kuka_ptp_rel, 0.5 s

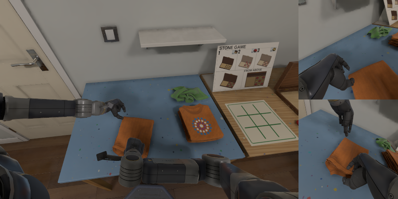R joints -1 28 -86 103 -8 -97 98, 303 105 838, -1 21 -98, 99 -12 -4, 15, tips 15 26 124, 15 68 126, 6 44 74, -10 40 66, -21 39 60. L joints 52 94 -131 100 33 -11 99, 492 161 877, -5 -40 -91, -99 12 0, 18, tips 15 -24 124, 15 -70 125, 7 -43 74, -10 -40 66, -22 -39 59. Torso joints 602. Base. Camera 110 4 1459, 64 2 -77, 4 -100 0

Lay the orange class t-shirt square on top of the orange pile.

R: PTP_REL {A1 -0.81, A2 -0.46, A3 0.48, A4 0.31, A5 0.75, A6 -0.82, A7 0.25}
R: GRIP(15.6)
L: GRIP(17.6)
